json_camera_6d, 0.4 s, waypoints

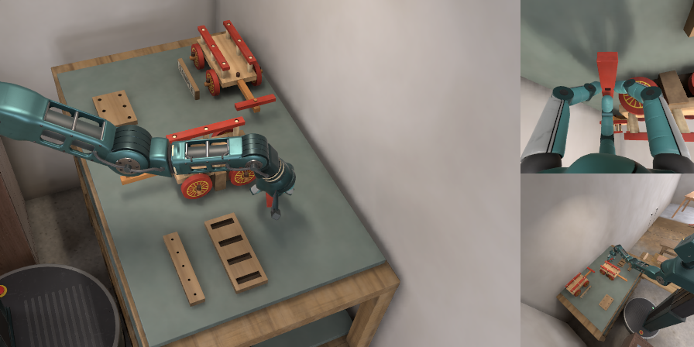R 25 23 1516, -9 15 98, -86 -50 0, 17, tips 0 -18 152, 17 10 152, -11 7 149. Base. Camera 2040, 7 -65 -76
{"arm": {"position": [0.025, 0.023, 1.516], "rotation": [-0.494, 0.852, -0.175, -0.865, -0.502, -0.004], "gripper": 0.017, "thumb": [0.000, -0.018, 0.152], "index": [0.017, 0.010, 0.152], "middle": [-0.011, 0.007, 0.149]}, "base": [0.000, 0.000, 0.000]}

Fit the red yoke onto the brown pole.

{"arm": {"position": [0.023, -0.041, 1.440], "rotation": [-0.488, 0.855, -0.178, -0.868, -0.497, -0.010], "gripper": 0.002, "thumb": [0.000, -0.013, 0.150], "index": [0.011, 0.006, 0.149], "middle": [-0.012, 0.007, 0.149]}, "base": [0.000, 0.000, 0.000]}
